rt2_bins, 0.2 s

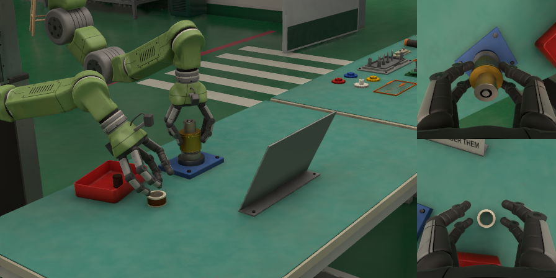R 571 -25 60, 56 20 -80, 33 -94 0, 55, tips 19 -36 146, 18 35 146, -18 35 146, -18 -36 146. L 493 192 82, 0 0 -100, -64 -77 0, 43, tips 19 29 146, 18 -30 146, -18 -30 147, -18 29 146. Base. Camera 1563 -1090 700, -58 74 -35, 79 61 -3

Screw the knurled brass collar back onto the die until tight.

0 128 128 128 128 128 128 143 128 128 128 128 128 128 128 128 128 128 128 128 128 128 128 128 128 129 202 128 126 128 128 131 128 128 130 127 128 125 128 128 128 128
